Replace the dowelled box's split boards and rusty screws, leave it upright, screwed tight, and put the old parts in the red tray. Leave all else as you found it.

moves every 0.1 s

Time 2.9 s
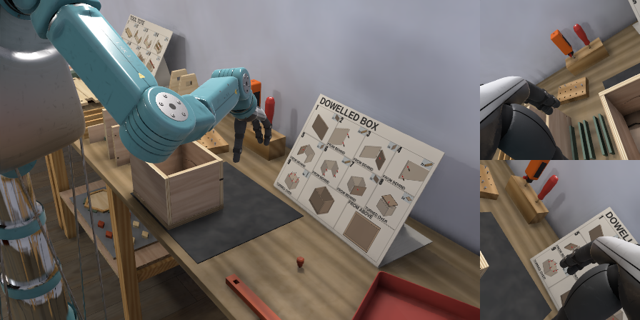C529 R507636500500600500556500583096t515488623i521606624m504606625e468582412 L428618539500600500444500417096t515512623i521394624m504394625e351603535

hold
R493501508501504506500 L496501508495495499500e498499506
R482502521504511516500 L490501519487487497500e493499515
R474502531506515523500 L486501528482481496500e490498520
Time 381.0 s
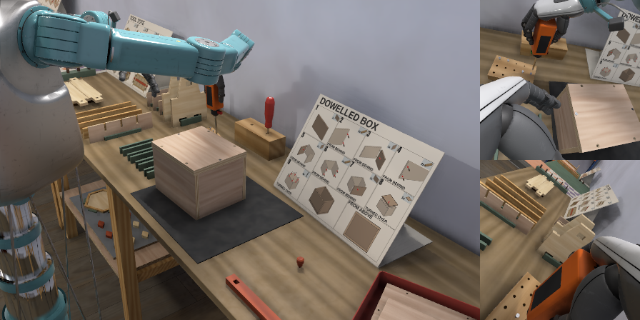C529 R480641597491600502453494588034t501521622i522568624m505572627e478585509 L430619561528552419435449444096t516513623i521396625m504394626e328593592

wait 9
R499500500500500502500
R499501500500500504500
R499502500
R500502500499500501500t511535489
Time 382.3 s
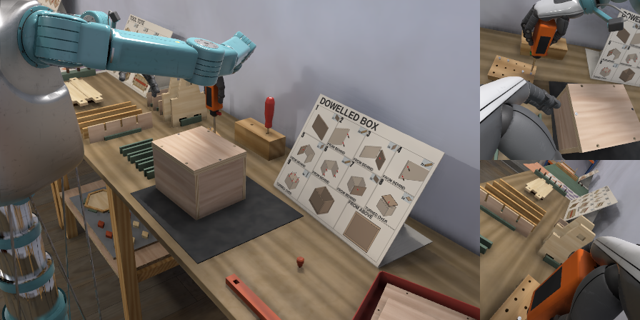C529 R479642598488599502453493588034t501521622i522568624m505572627e478586510 L430619561528552419435449444096t516513623i521396625m504394626e328593592

R500502500
hold
hold
hold
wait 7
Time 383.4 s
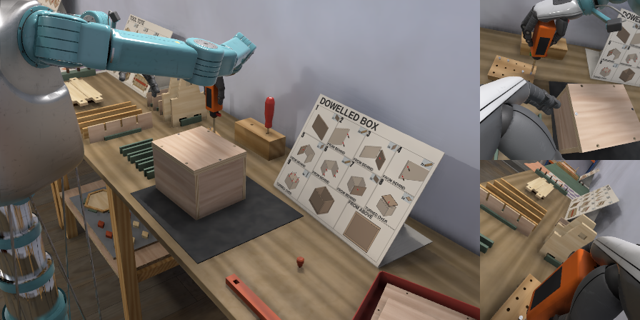C529 R479642598488599501453493588034t502521622i522568624m505572627e477587511 L430619561528552419435449444096t516513623i521396625m504394626e328593592

hold
hold
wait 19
R500499501
R500500501
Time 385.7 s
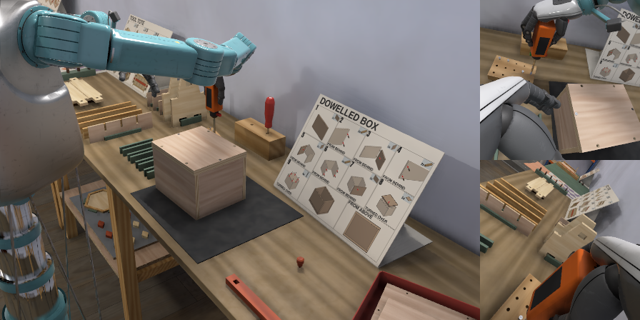C529 R479642598488599501453493588034t502521622i522568624m505572627e477587511 L430619561528552419435449444096t516513623i521396625m504394626e328593592

R500502500
R500504500
R500505500
R500503501
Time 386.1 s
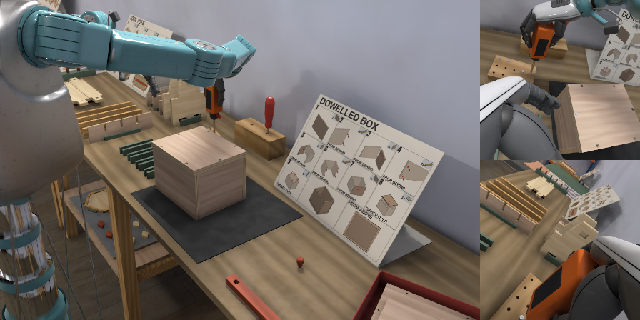C529 R479644598488599501453493588034t502521622i522568624m505572627e477587511 L430618561528552419435449444096t516513623i521396625m504394626e328593592

hold
R499501500
R499501498
R500501498
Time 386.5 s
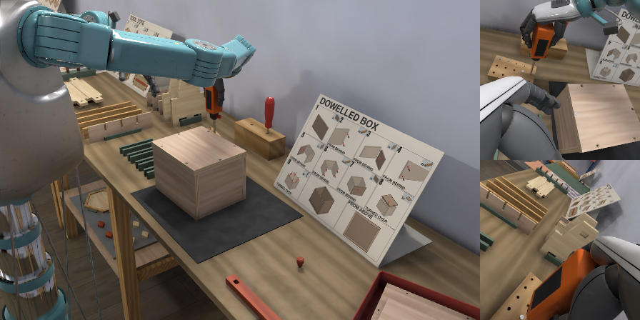C529 R479644598488599501453493588034t501521622i522568624m505572627e477587511 L430618561528552419435449444096t516513623i521396625m504394626e328593592

R502501499
hold
R500502501
R499504501
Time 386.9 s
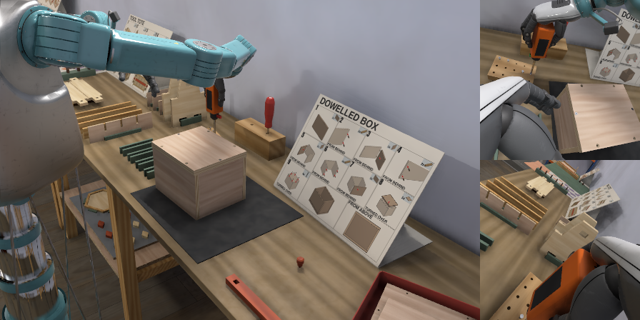C529 R479644598488599501453493588034t501521622i522568624m505572627e477587511 L430618561528552419435449444096t516513623i521396625m504394626e328593592

R499505500
hold
hold
R500499500
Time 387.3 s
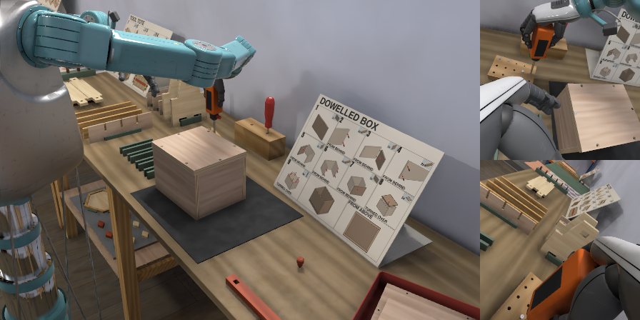C529 R479645598488599501453493588034t501521622i522568624m505572627e476588511 L430618561528552419435449444096t516513623i521396625m504394626e328593592

R500494500
R501489500
R501484500501500500500
R500478500e505488497
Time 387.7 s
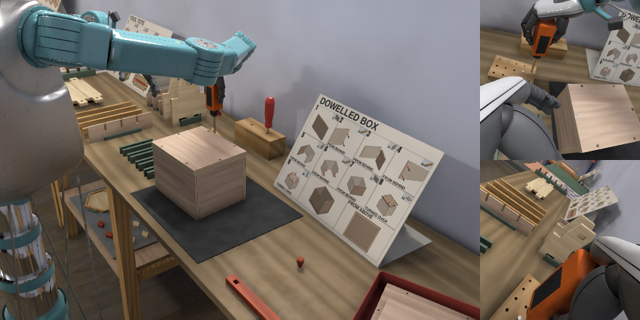C529 R479640598488599501453493588034t502521622i522568624m505572627e477586511 L430618561528552419435449444096t516513623i521396625m504394626e328593592

R499475500e506485497
R499481500
hold
Rt509535489i499484494m500481494
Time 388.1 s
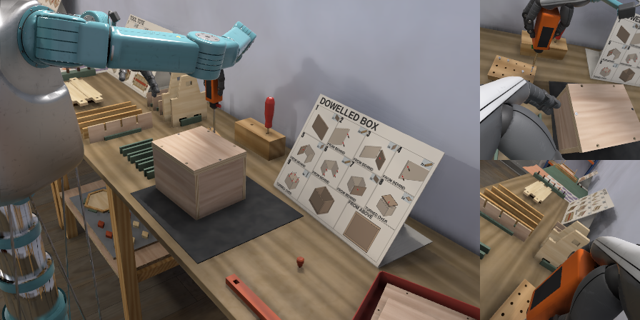C529 R479635598488599501453493588034t502521622i522568624m505572627e479582509 L430619561528552419435449444096t516513623i521396625m504394626e328593592

hold
hold
R500499500
hold
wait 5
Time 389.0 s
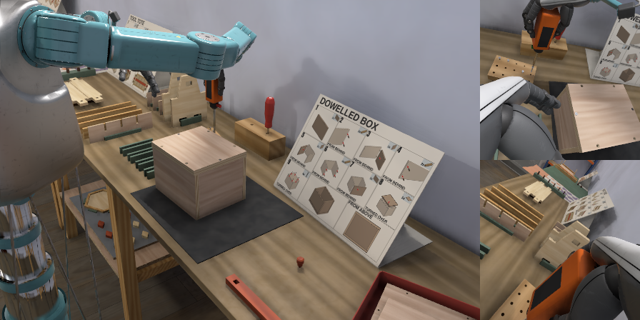C529 R479635598488599501453493588034t501521622i522568624m505573627e479582510 L430618561528552419435449444096t516513623i521396625m504394626e328593592

hold
hold
hold
hold
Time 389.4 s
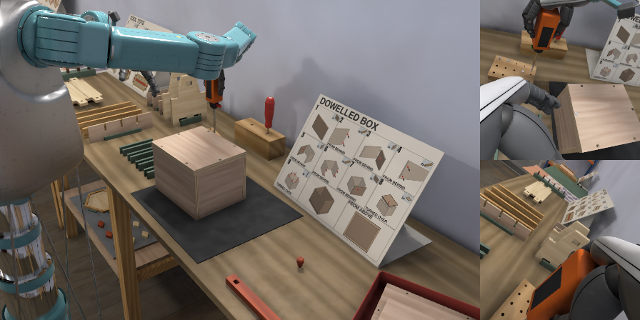C529 R479635598488599501453493588034t501521622i522568624m505573627e479582510 L430619561528552419435449444096t516513623i521396625m504394626e328593592

hold
hold
hold
hold
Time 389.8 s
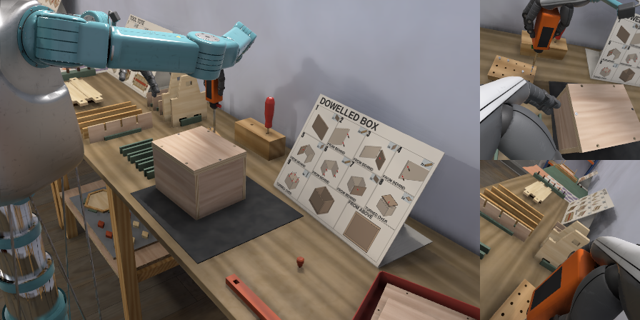C529 R479635598488599501453493588034t501521622i522568624m505573627e479582510 L430619561528552419435449444096t516513623i521396625m504394626e328593592

hold
hold
hold
hold
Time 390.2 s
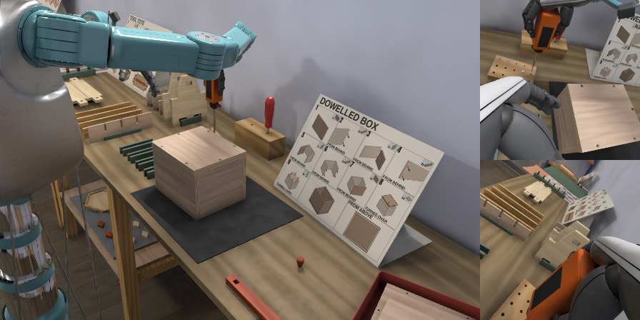C529 R479635598488599501453493588034t501521622i522568624m505573627e479582510 L430619561528552419435449444096t516513623i521396625m504394626e328593592

hold
hold
hold
hold
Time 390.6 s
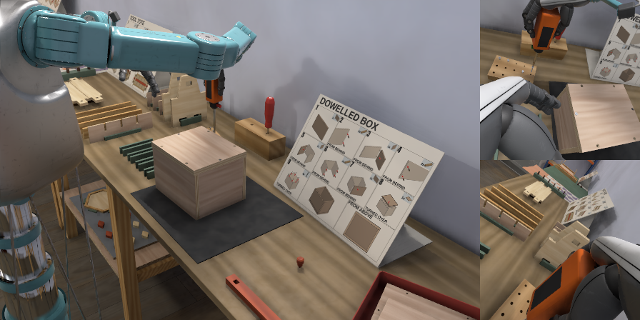C529 R479635598488599501453493588034t501521622i522568624m505573627e479582510 L430619561528552419435449444096t516513623i521396625m504394626e328593592

hold
hold
hold
hold
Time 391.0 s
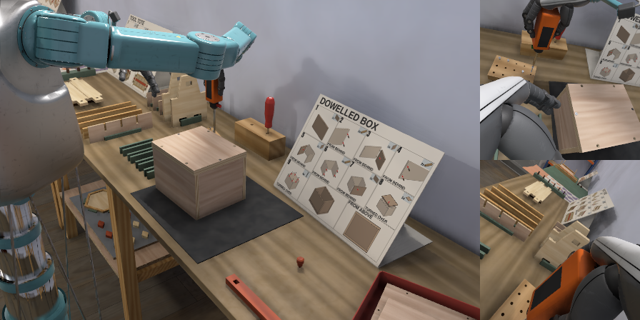C529 R479635598488599501453493588034t501521622i522568624m505573627e479582510 L430619561528552419435449444096t516513623i521396625m504394626e328593592

hold
hold
hold
hold
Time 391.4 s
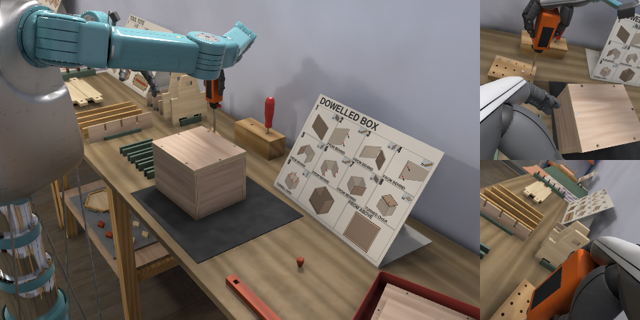C529 R479635598488599501453493588034t501521622i522568624m505573627e479582510 L430619561528552419435449444096t516513623i521396625m504394626e328593592

Rt511535489
hold
hold
hold
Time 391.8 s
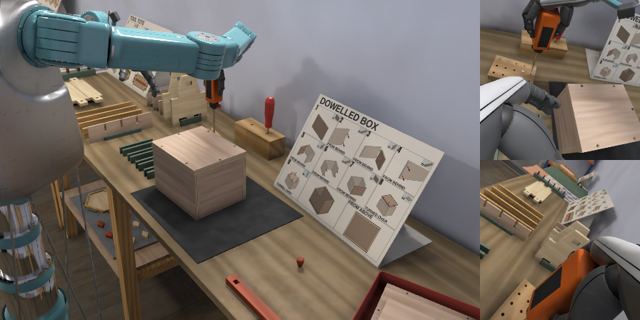C529 R479635598488599501453493588034t502521622i522568624m505572627e479582510 L430619561528552419435449444096t516513623i521396625m504394626e328593592

hold
hold
hold
R490489487500494504500
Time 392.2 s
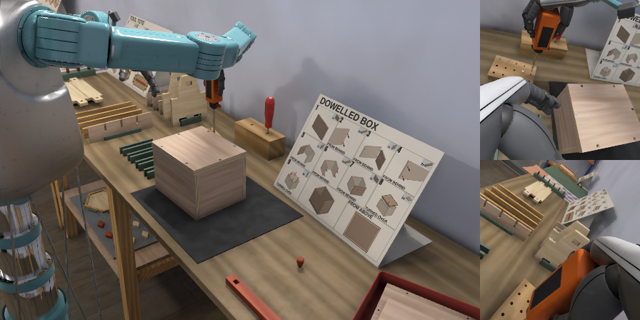C529 R479635598488599501453493588034t502521622i522568624m505572627e479582510 L430619561528552419435449444096t516513623i521396625m504394626e328593592

R480478474501488509500
R475473467501485511500
R475474466501485511500
R478473464502484510500
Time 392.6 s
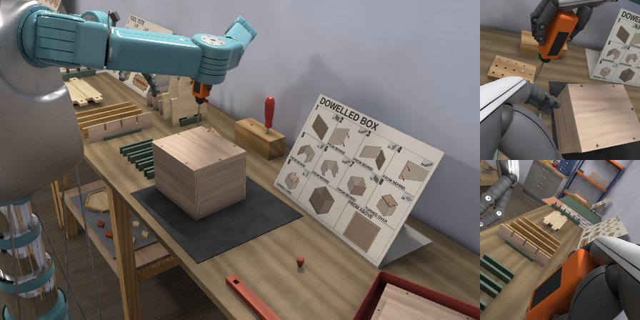C529 R469625586475597499439484577034t502521622i522568624m505572627e483582500 L430618561528552419435449444096t516513623i521396625m504394626e328593592

R482473461502484509500
R486472458503484508500e508493472
R490471455504483506500e508490472
R493471454504483504500e507489472
